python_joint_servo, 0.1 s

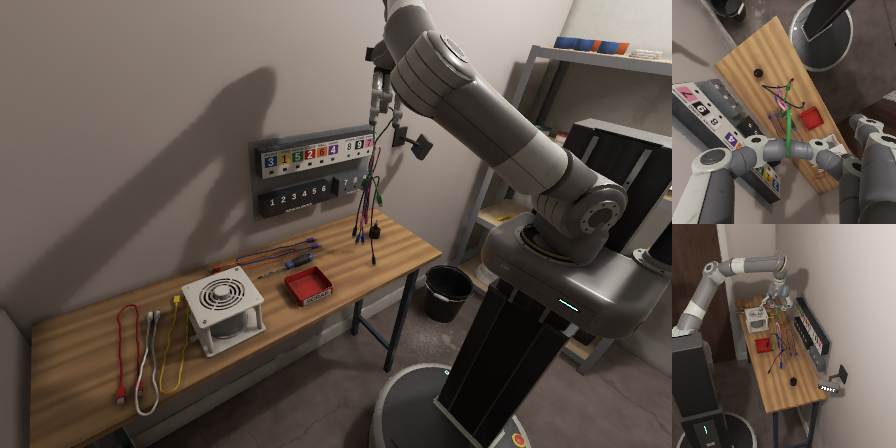R joints 33 61 -108 90 10 138 123, 111 -514 1339, 6 -1 -100, 59 81 3, 0, tips 0 -8 155, 30 94 177, 0 13 157, -30 94 177. Torso joints 902. Base. Camera 784 146 1562, -53 -64 -55, -80 60 7
arm.servo_j([0.572, 1.062, -1.892, 1.569, 0.176, 2.406, 2.143])
arm.gripper.move(0.000)
arm.move_thumb(0.000, -0.008, 0.155)
arm.move_index(0.030, 0.094, 0.177)
arm.move_middle(0.000, 0.013, 0.157)
arm.move_ring(-0.030, 0.094, 0.177)
torso.move(0.902)
base.move(0.000, 0.000, 0.000)

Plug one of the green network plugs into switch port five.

arm.servo_j([0.564, 1.016, -1.857, 1.551, 0.170, 2.359, 2.057])
arm.move_thumb(0.000, 0.010, 0.144)
arm.move_middle(0.000, -0.016, 0.139)
